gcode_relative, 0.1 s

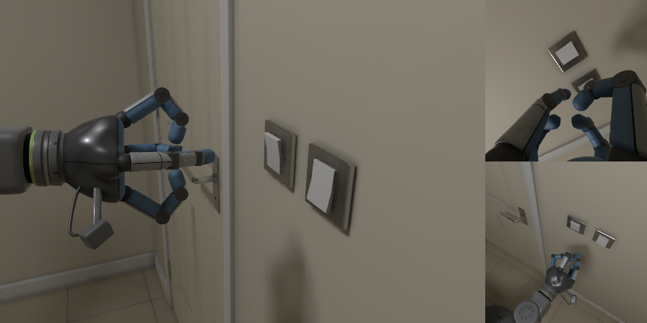R 547 -428 1233, 99 -11 -9, 9 97 -21, 7, tips 0 0 147, 23 0 108, 0 23 109, -23 0 108. Camera 426 -835 1388, 37 86 -36, 92 -39 1

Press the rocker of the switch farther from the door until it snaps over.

G91 G1 X2.2 Y-4.2 Z-8.9 A0.3 B-0.3 C-0.6 S7.0
